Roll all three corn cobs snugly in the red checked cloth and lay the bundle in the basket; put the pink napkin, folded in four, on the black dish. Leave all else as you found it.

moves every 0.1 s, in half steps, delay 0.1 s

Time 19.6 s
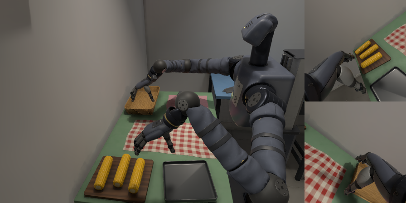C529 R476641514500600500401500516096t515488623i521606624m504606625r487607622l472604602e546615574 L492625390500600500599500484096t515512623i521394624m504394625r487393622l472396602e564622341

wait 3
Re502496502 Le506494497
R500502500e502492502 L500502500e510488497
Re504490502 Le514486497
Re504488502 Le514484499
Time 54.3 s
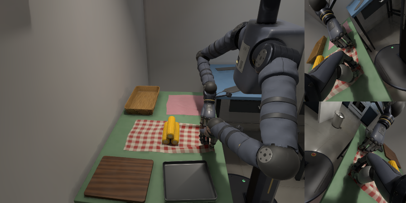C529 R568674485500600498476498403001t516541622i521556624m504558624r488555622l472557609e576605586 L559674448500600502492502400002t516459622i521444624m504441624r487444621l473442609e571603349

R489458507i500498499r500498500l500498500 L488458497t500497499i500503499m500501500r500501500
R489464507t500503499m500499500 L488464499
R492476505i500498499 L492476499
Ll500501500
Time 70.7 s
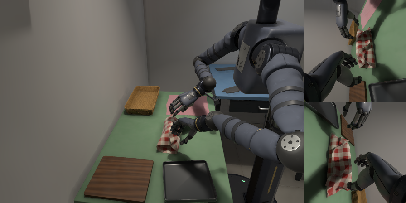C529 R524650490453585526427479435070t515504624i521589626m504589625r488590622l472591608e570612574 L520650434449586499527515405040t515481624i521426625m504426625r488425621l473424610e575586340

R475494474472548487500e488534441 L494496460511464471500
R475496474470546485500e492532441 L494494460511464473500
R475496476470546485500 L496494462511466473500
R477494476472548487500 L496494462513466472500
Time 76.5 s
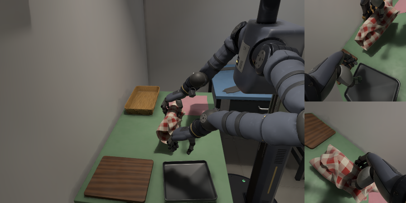C529 R513643476492600502402491520044t518514624i520573626m504573626r488572622l472569610e565626543 L519648414497600503580504441040t515481624i521426625m504426625r488425621l473424610e577567335

hold
hold
hold
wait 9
B500500499
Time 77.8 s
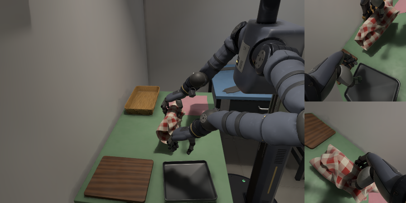C529 R513643476492600502402491520044t518514624i520573626m504573626r488572622l472569610e565626543 L519648414497600503580504441040t515481624i521426625m504426625r488425621l473424610e577567335

B500500497
B500500494
B500500491
B500500489
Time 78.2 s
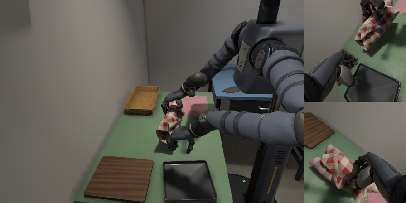C529 R514643477492600502403491521044t518514624i520573626m504573626r488572622l472569610e566626543 L519648415497600503580504440040t515481624i521426625m504426625r488425621l473424610e576567335

B500500488
B500500487
B500500486
B500500485
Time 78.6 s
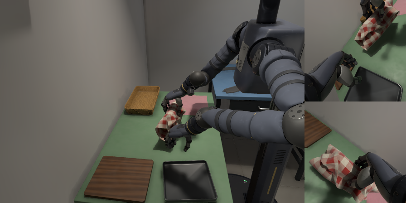C529 R514643482492600503404491525044t518514624i520573626m504573626r488572622l472569610e569626545 L517648419497600503577504437040t515481624i521426625m504426625r488425621l473424610e572567337

B500500484
B500500483
B500500483
B500500483
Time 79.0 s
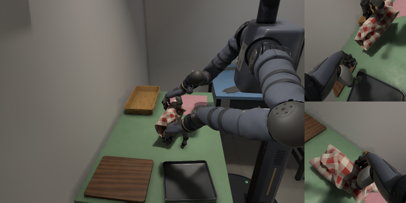C529 R515643487492600503405491530044t518514624i520573626m504573626r488572622l472569610e572626547 L514648425497600503574504433040t515481624i521426625m504426625r488425621l473424610e565567340

B500500483
B500500484
B500500486
B500500487
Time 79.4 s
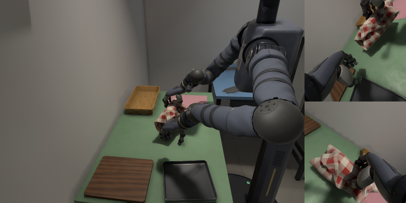C529 R516643492492600503407491534044t518514624i520573626m504573626r488572622l472569610e576626550 L512648430497600503571504429040t515481624i521426625m504426625r488425621l473424610e559567343

B500500488
B500500490
B500500492
Rt498507500i501497500m500499500r500496500 B500500494
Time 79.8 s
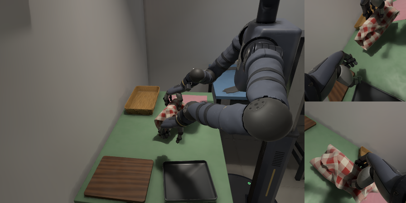C529 R517643496492600504408491538044t518514624i520573626m504573626r488572622l472569610e579626551 L511648434497600503568504427040t515481624i521426625m504426625r488425621l473424610e554567345

Rt498514499i500493499m500496499r500494500
Rt499522496i500489497m500494498 B500500499
Rt500526495i500487497m500493498 B500500498
Ri500487497r500496499l500499500 B500500496
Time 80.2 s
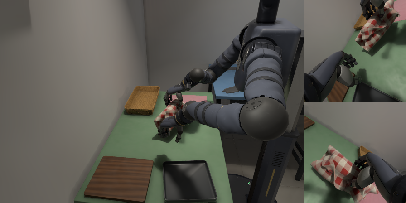C529 R517643497492600504408491538044t517514625i521573626m503572625r488570622l472569610e580626552 L511648435497600503568504426040t515481624i521426625m504426625r488425621l473424610e553567346

B500500493
B500500490
B500500487
B500500486
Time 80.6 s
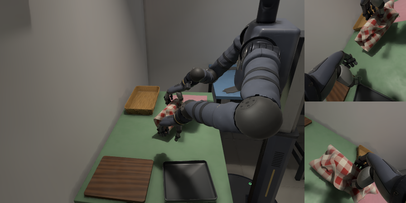C529 R518643500492600504409491541044t517514625i521573626m503572625r487570622l472568610e583626553 L510648438497600503565504424040t515481624i521426625m504426625r488425621l473424610e549567348

B500500485
B500500484
B500500483
B500500484
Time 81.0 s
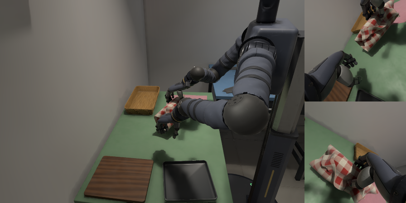C529 R520643505492600504411491545044t517514625i521573626m503572625r487570622l472568610e587626555 L509648443497600504562504421040t515481624i521426625m504426625r488425621l473424610e543567351

B500500486
B500500488
B500500489
B500500492
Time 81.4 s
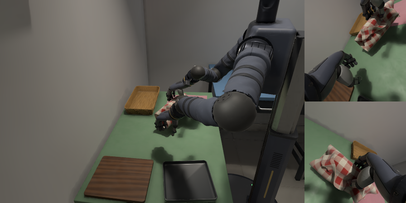C529 R521643508493600505413491549044t517514625i521573626m503572625r487570622l472568610e590626556 L508648447498600504559504419040t515481624i521426625m504426625r488425621l473424610e540567354

B500500495
hold
hold
hold
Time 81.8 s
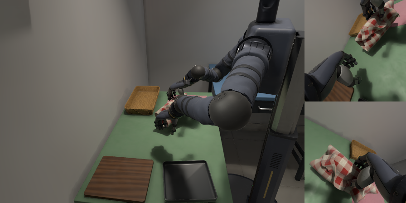C529 R521643510493600505414491550044t517514625i521573626m503572625r487570622l472568610e591626556 L507648449498600504558504418040t515481624i521426625m504426625r488425621l473424610e538567355

hold
hold
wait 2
R484490522
R467486546
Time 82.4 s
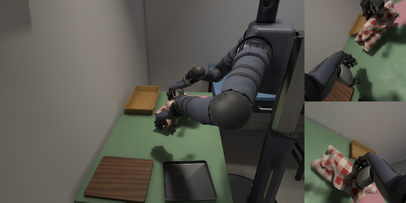C529 R521643510493600505414491550044t517514625i521573626m503572625r487570622l472568610e591626556 L507648449498600504558504418040t515481624i521426625m504426625r488425621l473424610e538567355

R453488567500494500500
R444494578500490500500
R440494585500488500500e502468554
R440494585500486502500e501466552
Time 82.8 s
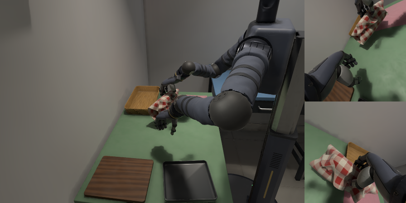C529 R508642527493600504411492544044t517514625i521573626m503572626r487570622l472568610e591620567 L507648449498600504558504418040t515481624i521426625m504426625r488425621l473424610e538567355

R438494585500484502500e501466544
R436494585500484502500e498468536
R437494587498486502500e493466533
R439496587500486500500e489466527
